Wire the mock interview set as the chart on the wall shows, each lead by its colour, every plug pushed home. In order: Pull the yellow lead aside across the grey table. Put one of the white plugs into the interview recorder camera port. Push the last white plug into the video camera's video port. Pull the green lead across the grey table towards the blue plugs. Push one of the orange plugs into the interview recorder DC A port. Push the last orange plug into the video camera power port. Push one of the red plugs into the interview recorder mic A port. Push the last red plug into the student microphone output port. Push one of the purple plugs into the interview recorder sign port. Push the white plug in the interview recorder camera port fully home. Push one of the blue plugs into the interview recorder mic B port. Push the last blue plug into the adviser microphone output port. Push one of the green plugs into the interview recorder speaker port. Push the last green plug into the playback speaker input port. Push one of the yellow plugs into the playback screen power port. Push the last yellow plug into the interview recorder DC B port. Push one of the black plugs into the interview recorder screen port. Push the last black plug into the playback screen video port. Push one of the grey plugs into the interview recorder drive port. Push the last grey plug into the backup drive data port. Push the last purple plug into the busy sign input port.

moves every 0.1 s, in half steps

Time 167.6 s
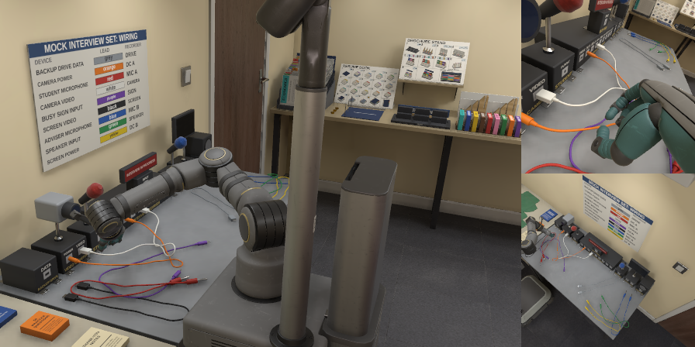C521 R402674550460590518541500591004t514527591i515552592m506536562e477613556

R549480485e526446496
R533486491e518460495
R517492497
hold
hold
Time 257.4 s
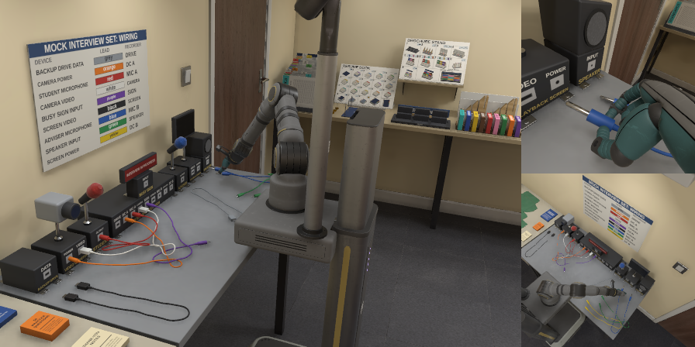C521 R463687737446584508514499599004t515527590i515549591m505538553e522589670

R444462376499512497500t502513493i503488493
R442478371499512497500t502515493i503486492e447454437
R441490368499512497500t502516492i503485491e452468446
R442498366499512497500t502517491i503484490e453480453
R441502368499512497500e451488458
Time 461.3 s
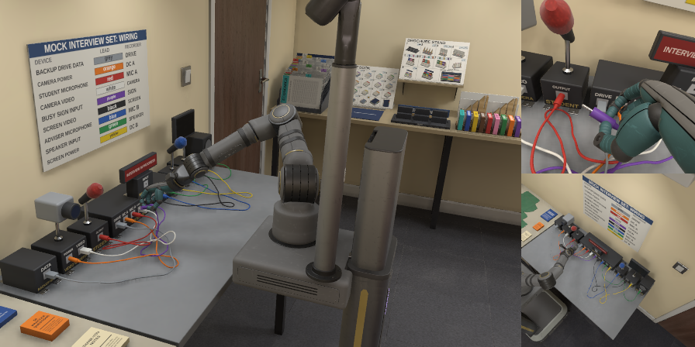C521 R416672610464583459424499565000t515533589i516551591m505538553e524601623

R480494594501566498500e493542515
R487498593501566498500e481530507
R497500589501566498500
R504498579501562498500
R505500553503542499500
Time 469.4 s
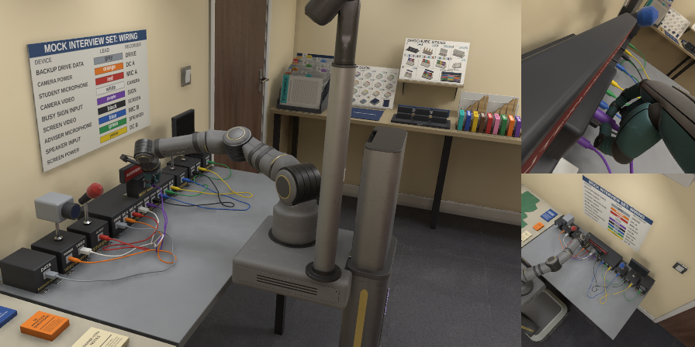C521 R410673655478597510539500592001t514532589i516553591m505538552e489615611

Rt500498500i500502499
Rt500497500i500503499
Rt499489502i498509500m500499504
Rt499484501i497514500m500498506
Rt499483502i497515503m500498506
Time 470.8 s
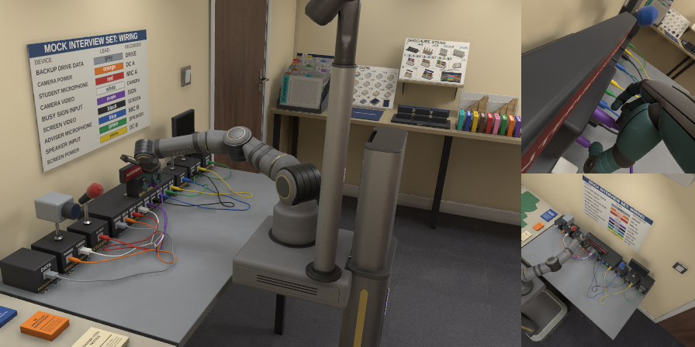C521 R410673655478597510539500592033t513508592i513571593m505536562e489615611

R505486498
R511470496
R526456490
R549454485
R575462475
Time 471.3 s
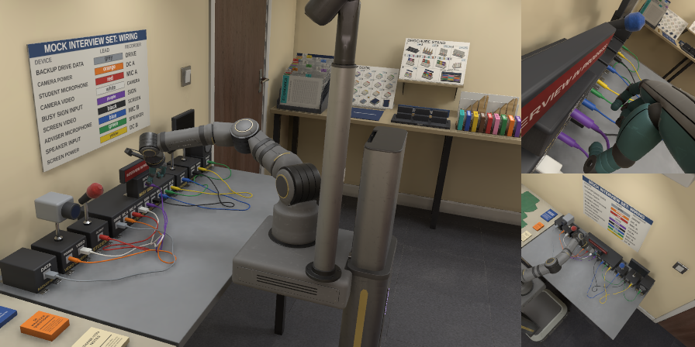C521 R416666653477597510539500592033t513508592i513571593m505536562e494609614

R600480464
R612494461e601448530
R610500460e596456521
R599500466e585464512
R586500469e571468503
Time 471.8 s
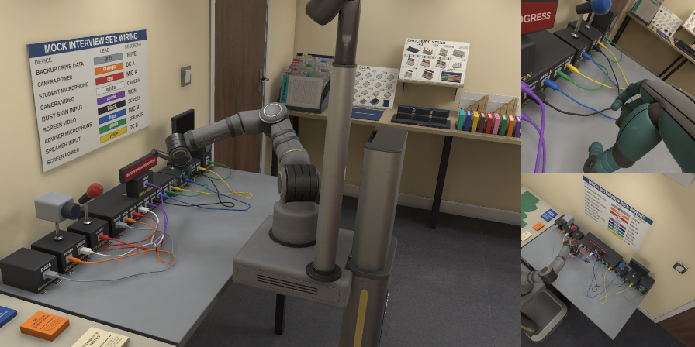C521 R439664645477597510539499592033t513508592i513571593m505536562e515598620

R571500475e557476500
R557500480
R539502487
R521500492
hold
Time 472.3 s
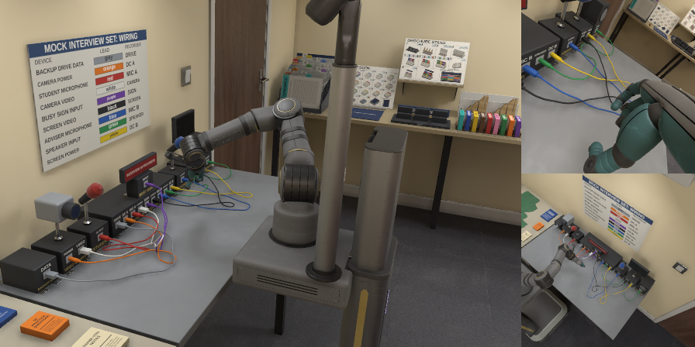C521 R449664641477597510539500592033t513508592i513571593m505536562e526593619

R500500500
hold
hold
hold
hold
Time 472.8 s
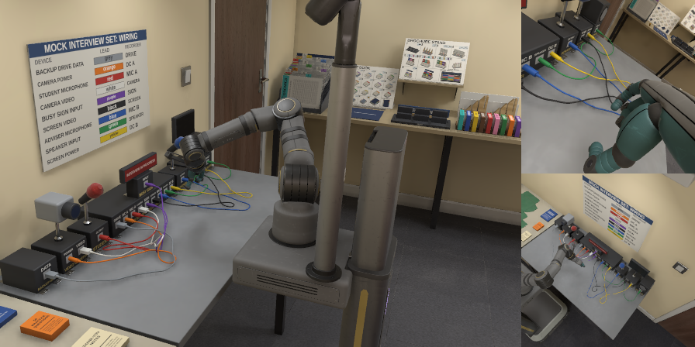C521 R449664641477597510539500592033t513508592i513571593m505536562e526593619

hold
hold
hold
hold
hold
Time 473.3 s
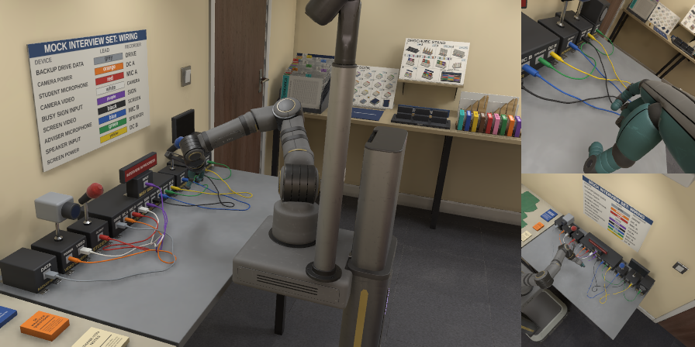C521 R449664641477597510539500592033t513508592i513571593m505536562e526593619

done
